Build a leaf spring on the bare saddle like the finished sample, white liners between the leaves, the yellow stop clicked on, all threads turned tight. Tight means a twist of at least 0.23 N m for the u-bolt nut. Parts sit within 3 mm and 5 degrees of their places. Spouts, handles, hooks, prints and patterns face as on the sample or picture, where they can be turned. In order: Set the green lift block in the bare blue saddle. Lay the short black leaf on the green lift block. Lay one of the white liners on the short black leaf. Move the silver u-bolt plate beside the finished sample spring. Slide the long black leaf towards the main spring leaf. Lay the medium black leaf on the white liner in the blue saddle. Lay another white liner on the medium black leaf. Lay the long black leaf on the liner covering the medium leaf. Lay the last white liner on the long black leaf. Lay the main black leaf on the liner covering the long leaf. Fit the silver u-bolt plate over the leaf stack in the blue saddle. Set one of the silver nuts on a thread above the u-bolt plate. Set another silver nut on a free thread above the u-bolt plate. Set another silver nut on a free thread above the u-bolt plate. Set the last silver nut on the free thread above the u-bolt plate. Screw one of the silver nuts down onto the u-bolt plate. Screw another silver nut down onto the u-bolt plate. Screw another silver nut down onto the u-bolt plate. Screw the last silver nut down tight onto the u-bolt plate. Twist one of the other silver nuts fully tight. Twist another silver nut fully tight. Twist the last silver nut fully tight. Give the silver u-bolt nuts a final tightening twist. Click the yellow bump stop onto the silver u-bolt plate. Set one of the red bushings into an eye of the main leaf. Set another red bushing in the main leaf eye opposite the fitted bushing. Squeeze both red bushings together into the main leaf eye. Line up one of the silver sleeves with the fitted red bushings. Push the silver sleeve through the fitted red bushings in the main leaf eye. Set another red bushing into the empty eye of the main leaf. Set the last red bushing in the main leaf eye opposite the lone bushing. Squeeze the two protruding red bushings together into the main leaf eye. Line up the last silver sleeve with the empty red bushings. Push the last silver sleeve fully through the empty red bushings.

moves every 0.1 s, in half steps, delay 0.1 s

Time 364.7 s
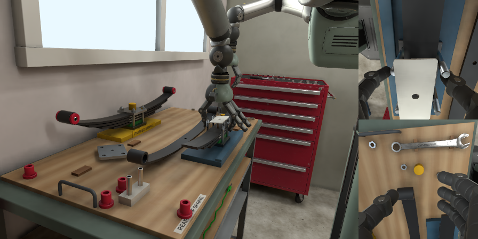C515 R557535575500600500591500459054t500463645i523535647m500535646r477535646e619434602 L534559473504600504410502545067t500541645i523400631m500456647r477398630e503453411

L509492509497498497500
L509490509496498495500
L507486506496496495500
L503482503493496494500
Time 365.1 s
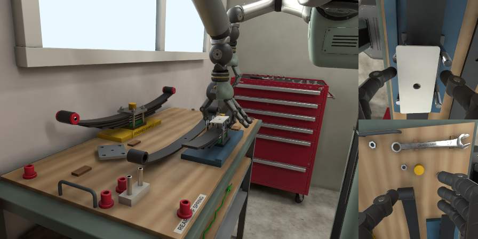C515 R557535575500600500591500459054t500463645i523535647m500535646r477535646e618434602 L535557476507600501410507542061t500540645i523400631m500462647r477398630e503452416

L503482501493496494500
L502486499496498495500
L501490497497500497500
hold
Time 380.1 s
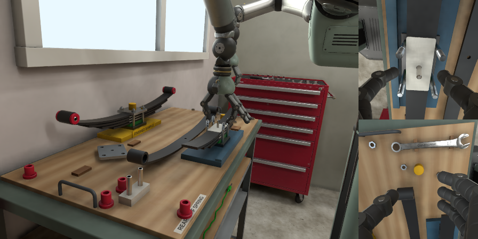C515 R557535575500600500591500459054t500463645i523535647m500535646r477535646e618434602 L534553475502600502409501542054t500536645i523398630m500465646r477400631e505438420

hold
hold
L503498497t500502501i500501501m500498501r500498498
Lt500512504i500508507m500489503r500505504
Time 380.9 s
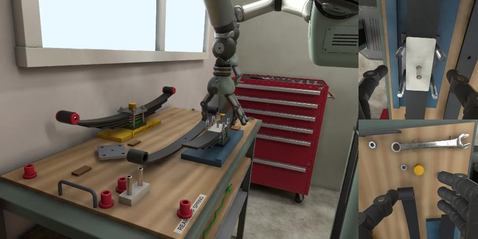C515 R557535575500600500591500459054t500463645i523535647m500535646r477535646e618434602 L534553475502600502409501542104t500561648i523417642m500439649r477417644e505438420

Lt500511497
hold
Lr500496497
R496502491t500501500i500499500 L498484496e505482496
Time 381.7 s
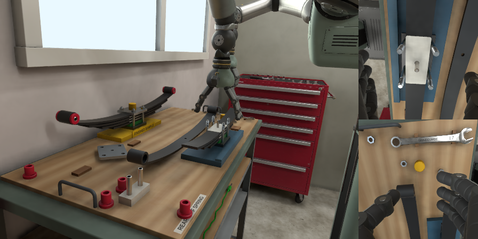C515 R553539570501600501591500458050t500465645i523533647m500534647r477534646e608435599 L531546473501600501409501542126t500574645i523428647m500428647r477429649e507432413

R450544424506498495500i500499500e392510450 L416516439492498501500t500489500i500510500m500510500r500507498e494526443
R448546425507498497500t500499500i500501500e397522446 L414518440490500502500t500491500i500510500m500510500r500507499e494534448
R450548424505500498500i500501500e402530439 L416520439491500504500t500492500i500511500m500511500r500508500e495540450
R454546427505502498500 L419518442491500504500t500494500i500511500m500510500r500510500e498532457
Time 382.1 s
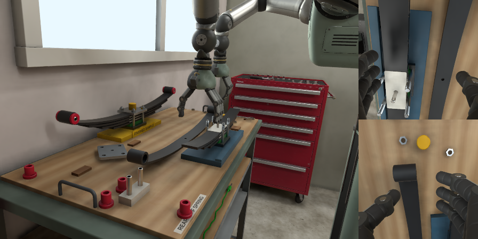C515 R541550554505600506591498459050t500465645i523533647m500533647r477533646e585439586 L511550460500600495409502541103t500562645i523441647m500441647r477440647e506439400

R452546427505500498500 L419516442491500504500t500494500i500512500m500511500r500511500e501518473
R455544430504500498500 L422520443491500504500t500494500i500512500m500511500r500511500e500516485
R462538440504500498500 L426526448493500503500t500493500i500512500m500511500r500511500e497534484
R469528457504500498500 L446538463495500502500t500492499i500511500m500511500r500511500e495542494
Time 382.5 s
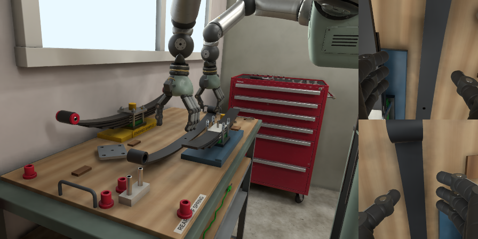C515 R531560538507599510591497458050t500465645i523533647m500533647r477533646e568447571 L493555447498599489409503541084t500555646i523455647m500454647r477452647e506444394

R481518471 L477550482t500491499i500505500m500511500r500511500e494550501
R493508485 L496542495t500490500i500505500m500505500r500505500e495546502
L503518501t500490500i500504500m500505500r500505500e497526503
R503498501 L503502503t500490500i500504500r500504500
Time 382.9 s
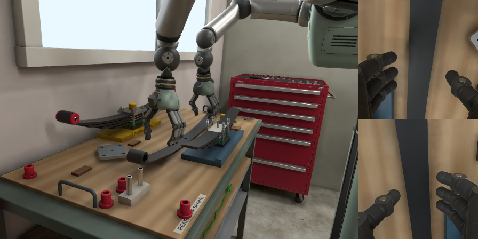C515 R527564533508599511591497458050t500465645i523533647m500533647r477533646e565450566 L487564443498599487409503541064t500546645i523463647m500464647r477463647e505452393

Lt500494500i500501500m500501500r500501500
Lt500497499i500503499m500503499r500503499
Lt500499500i500501500m500501500r500502500
Lt500496500
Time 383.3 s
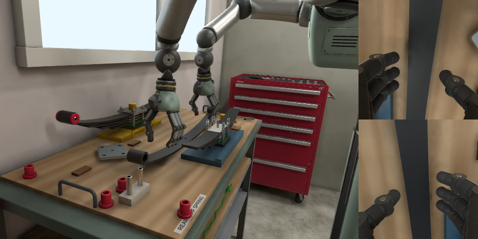C515 R527563533508599511591497458050t500465645i523533647m500533647r477533646e565450566 L487564443497599487409503541055t500539645i523466646m500466647r477465647e506452393

R504500505 L503498503t500497500i500501500m500501500r500501500
Lt500494499i500503499m500503499r500503499
L503498503t500498500i500500501m500499500r500500499
Li500499500m500499500r500499500
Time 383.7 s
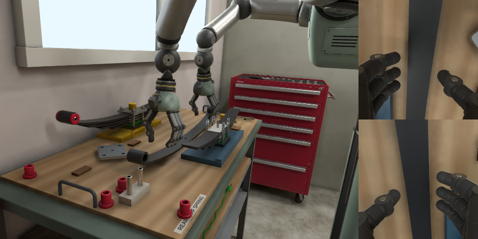C515 R527564533508599511591497458050t500465645i523533647m500533647r477533646e565450567 L487564444497599487409503541049t500535645i523468646m500469646r477468646e505452393

hold
R502500499
R502506499 L503506503
R502516499 L502516504
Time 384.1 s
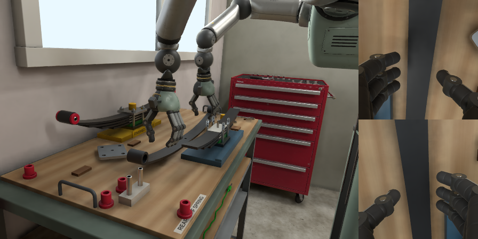C515 R527564533508599511591497458050t500465645i523533647m500533647r477533646e565450566 L488565444497599488409503541050t500535645i523467646m500467647r477467646e505453394

R499528498 L502526505
R499534498 L501532506
R501536497498500501500 L502534504502500499500
R502532499 L503528501
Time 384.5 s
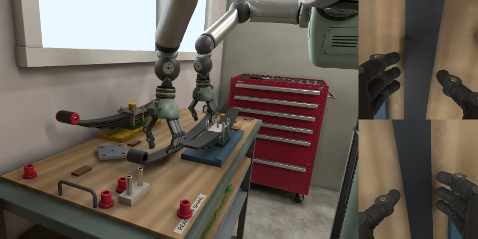C515 R526571533508599510591497458050t500465645i523533647m500533647r477533646e564455565 L487572445498599488409503541050t500535645i523467646m500467647r477467646e505457396

R503522501 L504520500e499528503
R503512501 L503512501e500526500
Le500518500
hold
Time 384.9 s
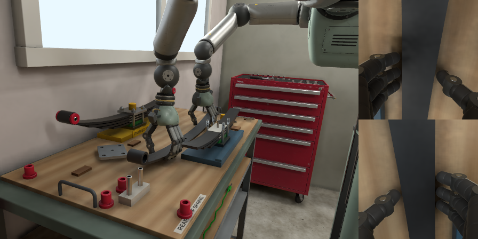C515 R526575532508599510591497458050t500465645i523533647m500533647r477533646e563458565 L487575445498599488409503541050t500535645i523467646m500467647r477467646e505461395

Rr500501500
Rt500501500i500498500m500498500r500499500 Lt500498500i500501500m500502500r500501500
Rt500505500i500495500m500495500r500496500 Lt500495500i500504500m500505500r500505500
hold
Rt500505500i500495500m500495500r500495500 Lt500495500i500504500m500505500r500505500
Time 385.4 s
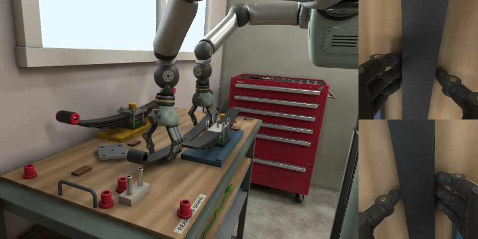C515 R526575533508599510591497458045t500467645i523531647m500530647r477531646e563458565 L487575445498599488409503541046t500533645i523468646m500470647r477469646e505461395

Rt500505500i500495500m500495500r500496500 Lt500495500i500504500m500501500r500505500
Rt500499500i500499500m500501500r500499500 Lt500501500i500504500r500500501
Rt500512497i500494498m500494498r500495499 Lt500499500i500499500m500501500r500501500
Rt500524492i500488497m500488497r500489497 Lt500487496i500505499m500507498r500506498
Rt500533487i500483495m500483495r500484496 Lt500474491i500511497m500513496r500513496
Lt500467487i500517496m500518495r500517495
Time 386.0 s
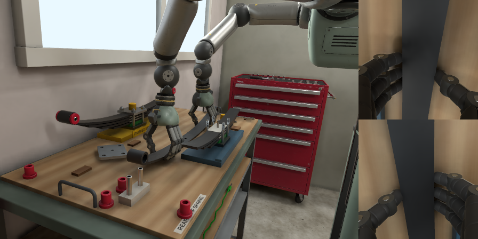C515 R526575533508599510591497458039t500471644i523528646m500528646r477528646e563458565 L487575445498599488409503541040t500529644i523472646m500472646r477472646e505461395

Ri500482495m500482495r500483495 Lt500469487
Lm500518495r500517495
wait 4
R504498500 L504496500
hold
hold
R504480500 L504478500
R504458500 L504456500
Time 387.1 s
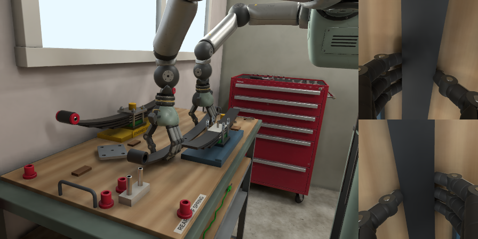C515 R526574532508599510591497458039t500471644i523528646m500528646r477528646e564457565 L488575445498599488409503541039t500529644i523472646m500472646r477472646e505461395

R501430502 L501428502
R504406500e510440508 L504406500
R512400497e512438508 L511400500
R519408494e515446509 L519408494e508446488
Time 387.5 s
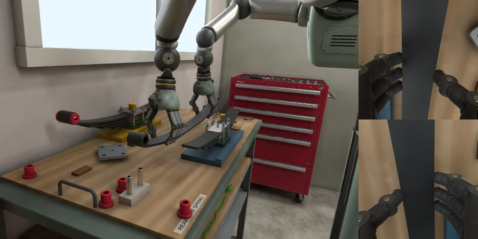C515 R527557532508599510591497458039t500471644i523528646m500528646r477528646e566446568 L488558445498599488409503541039t500529644i523472646m500472646r477472646e506452390

R535432486e515460509 L535430486e510448484
R550448480e516468510 L551446481e513462476
R570466471e513482509 L571466472e514484467
R580480464e509492509 L581480466t500470488i500517495e516496462
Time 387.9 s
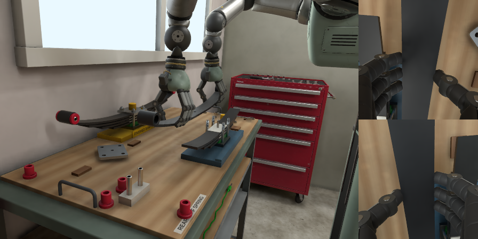C515 R537547528508599510591497458039t500471644i523528646m500528646r477528646e570439571 L498547440498599488409503541039t500529644i523472646m500472646r477472646e509444384

R580488464e504498505 L581488466e516500467
R571492468e501500502 L573490472e514502472
R548492480 L551492481e508502483
R530492489 L529494491e503502492
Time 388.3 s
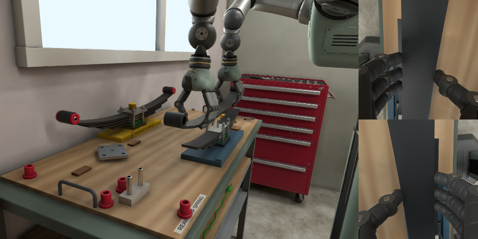C515 R552546521507599511591498458039t500471644i523528646m500528646r477528646e571439572 L513546433497599488409502541039t500529644i523472646m500472646r477472646e512444376

R514494496 L514494498
hold
hold
R504492498
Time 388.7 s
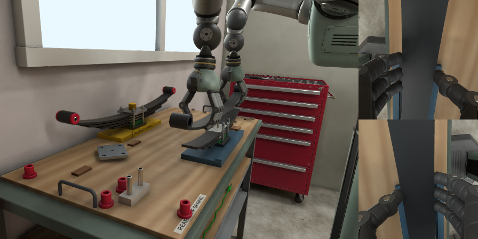C515 R553546521508599510591497458039t500471644i523528646m500528646r477528646e571439572 L514546433498599488409503541039t500529644i523472646m500472646r477472646e512445376

L505492502
R504498498 L505496502
R504504498 L505502502
R505510498 L504508500
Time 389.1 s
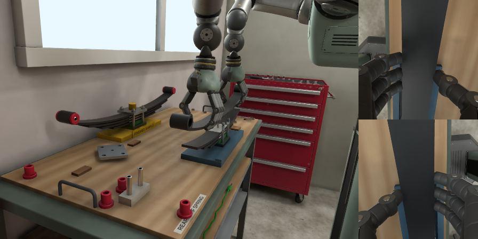C515 R553547520508599510591497458039t500471644i523528646m500528646r477528646e570439572 L514547433498599488409503541039t500529644i523472646m500472646r477472646e512445376

R505510498 L504508500
R504508498 L505508502
R504510500 L505508502
R504520500 L505518502e495512513
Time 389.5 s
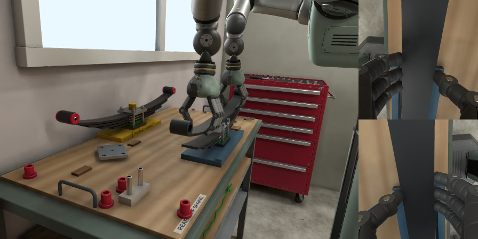C515 R554551520508599510591497458039t500471644i523528646m500528646r477528646e569442571 L515551432498599488409503541039t500529644i523472646m500472646r477472646e512447376

R504528498 L505528502e493512514
R502524499 L503524501e494508511
R502512499 L503512501
R504502500 L505500502
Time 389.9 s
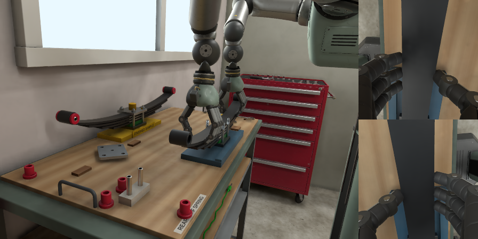C515 R553557520508599510591497458039t500471644i523528646m500528646r477528646e568446571 L514557432498599488409503541039t500529644i523472646m500472646r477472646e511450378

hold
hold
hold
R502500499t500524492i500486497m500487497r500487497 L503500501t500477492i500513496m500513497r500513497
Rt500508498i500495499m500495499r500496499 Lt500492498i500505499m500505499r500505499
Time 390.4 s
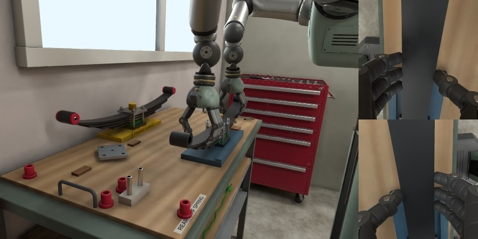C515 R554558520508599510591497458039t500471644i523528646m500528646r477528646e568447571 L515558432498599488409503541039t500529644i523472646m500472646r477472646e510450378

Rt500499500i500501500m500501500r500501500 Lt500501500i500499500m500499500r500499500
L503498501
Ri500501500m500501500r500501500 Li500499500m500499500r500499500
Rt500499500i500501500m500501500r500501500 Lt500500499i500499500m500499500r500499500
Rt500498500i500503500m500503500r500503500 Lt500502500i500497500m500497500r500497500
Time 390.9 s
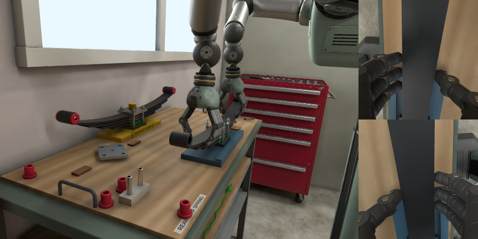C515 R554558520508599510591497458043t500469645i523530647m500530647r477530646e568447570 L515558433498599488409503541044t500531644i523470646m500470646r477470646e510450378

Rt500494500i500506500m500506500r500506500 Lt500506500i500494500m500494500r500494500
Rt500494500i500505500m500505500r500505500 Li500495500m500495500r500495500
Rt500496500i500503500m500503500r500503500 Li500497500m500497500
R503494503 L503494501
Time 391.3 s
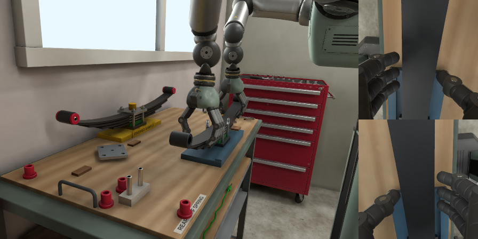C515 R554558520508599510591497458053t500464645i523535647m500535646r477535646e568447570 L515558433498599488409503541053t500536644i523465646m500465646r477465646e511450378

R503476503 L503472501
R503454501 L501450502500498500500
R505432506e519448507 L488442503500494500500
R505422515498500501500 L470450507500488500500t500502500i500498500m500498500r500498500
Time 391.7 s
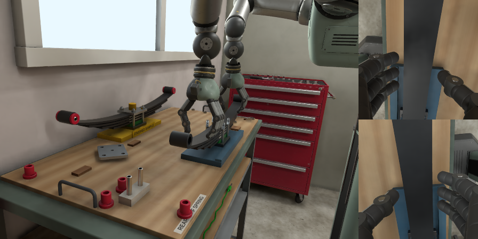C515 R554549521508599510591497459053t500464645i523535647m500535646r477535646e570440572 L513549433498599488408503539054t500537644i523465646m500465646r477465646e512446376

R506436541 L444478512503480501500t500505500i500494500m500494500r500494500
R504458568496500502500 L419508519505472502500t500509500i500491500m500491500r500491500
R505478590495500502500 L409524521504470500500t500511500i500489500m500489500r500489500e487510524
R509486601495500504500 L407526522505468502500t500512500i500488500m500488500r500489500e483510536
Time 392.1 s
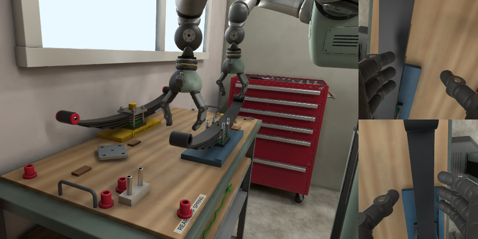C515 R554538534506600507591498459053t500464645i523535647m500535646r477535646e584433584 L497549436500600491402502521069t500544644i523457646m500457647r477457646e511446379

R510490605495500504500 L411526521503468503500t500513500i500488500m500488500r500488500e482514539
R511490602495500504500 L410526519503468503500t500511500i500490500m500490500r500490500e481522541
R510490601495500504500 L410524519506468504500i500494500e483520545
R508492600495500504500 L409526517506468504500
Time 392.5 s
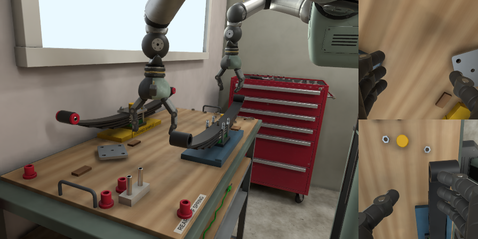C515 R556537557503600503591499459053t500464645i523535647m500535646r477535646e605434597 L476555441501600495400501496094t500556645i523445647m500445647r477445647e507450388

R507492589 L407526518505468502500r500499500
R508492575498500501500 L408524520505470502500
R504494553498500501500 L419522515504472505500
R502496530499500503500 L435518512504476505500
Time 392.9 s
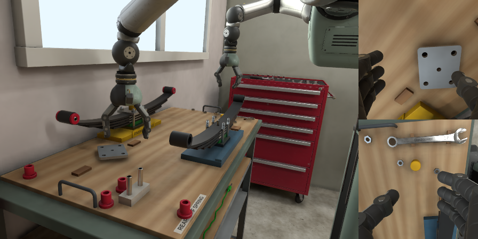C515 R557535574501600500591499459053t500464645i523535647m500535646r477535646e618437602 L456562446501600498404501473096t500557645i523444647m500444647r477444647e504456400

R503496512 L455510507503484503500
L475504503501490502500
L489500500501496502500
hold
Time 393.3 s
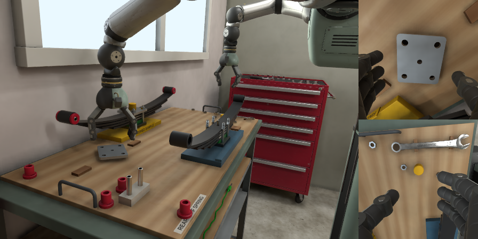C515 R557535576500600500591500459053t500464645i523535647m500535646r477535646e620437603 L449563447500600500406500465096t500558645i523444647m500444647r477444647e503459407

hold
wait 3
R501500497 L501500497
hold
R501498497
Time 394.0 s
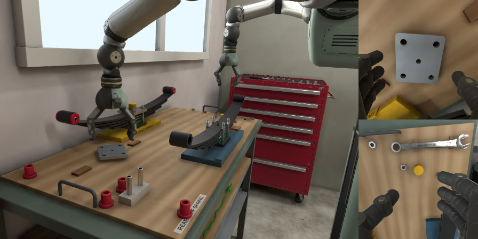C515 R557535575500600500591500459053t500464645i523535647m500535646r477535646e619437603 L449564447500600500406500465096t500558645i523444647m500444647r477444647e503460407

hold
hold
L502514499
L503530501
L503536501
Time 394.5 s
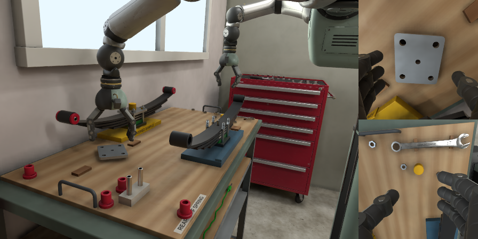C515 R557535575500600500591500459053t500464645i523535647m500535646r477535646e619437603 L449566447500600500406500465096t500558645i523444647m500444647r477444647e503462408

L503534501
L502530499
L502524499
L504516498
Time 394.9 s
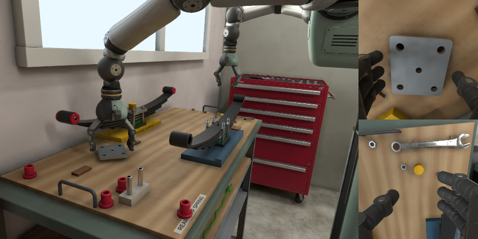C515 R557535575500600500591500459053t500464645i523535647m500535646r477535646e619437603 L448574448500600500406500465096t500558645i523444647m500444647r477444647e503466410

L504508498
hold
hold
Lt500497500i500502500m500502500r500502500
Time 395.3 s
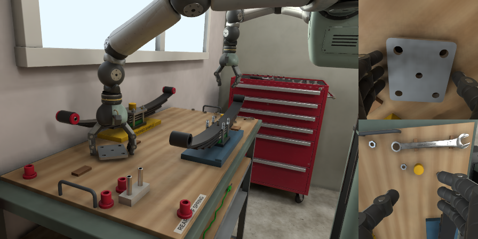C515 R557535575500600500591500459053t500464645i523535647m500535646r477535646e619437603 L449576448500600500406500465090t500554645i523447647m500447647r477447647e503467410

Lt500494500i500505500m500505500r500505500
hold
Li500505500m500505500r500505500
Li500505500m500505500r500505500
Lt500498500i500505500m500505500r500505500
Lt500498500i500505500m500505500r500505500
Lt500496500i500501500m500505500r500505500
Lt500493501i500503500m500503500r500503500
Lt500477499i500512500m500511500r500511500
Lt500462494i500520499m500519499r500519499
Lt500458491i500522498m500522498r500522498
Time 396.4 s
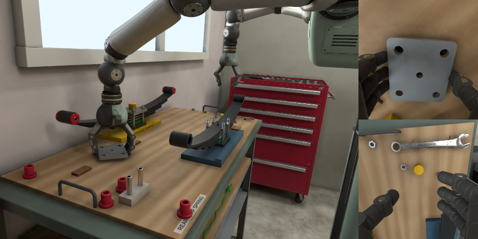C515 R557535575500600500591500459053t500464645i523535647m500535646r477535646e619437603 L449575448500600500406500465078t500549645i523454647m500454647r477454647e503467410

Lt500457490i500525497m500524497r500524497
Lm500525497r500525497
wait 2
L510472502500502500500
L522448505500504500500
L549444515500512500500e499454470
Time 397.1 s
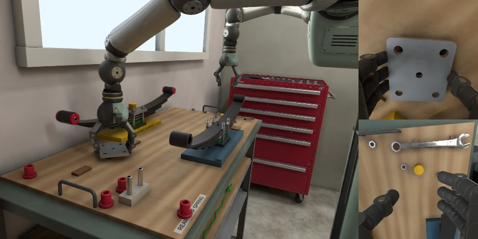C515 R556535575500600500591500459053t500464645i523535647m500535646r477535646e619437603 L450571448500600500406500466078t500549645i523454647m500454647r477454647e503464407

R504498498e492492497 L577454525500520500500
L590460530500522500500
L590464530500522500500
L586468529500522500500
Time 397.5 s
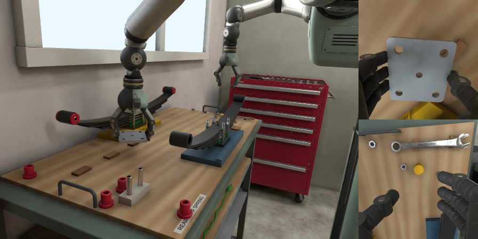C515 R557535575500600500591500459053t500464645i523535647m500535646r477535646e619436603 L469562454500600500402500482078t500549645i523454647m500454647r477454647e504456399

L586466529501522497500
L587466529501522497500
L588466530500524500500
L588466530500524500500
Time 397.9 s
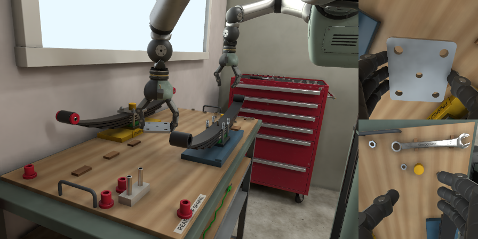C515 R556535575500600500591500459053t500464645i523535647m500535646r477535646e619436603 L487556461499600500400499500078t500549645i523454647m500454647r477454647e505452396

L588466530501522497500
L588466530499522498500e498480525
L588468530500522500500e498478529
L587466529500522500500e498484534
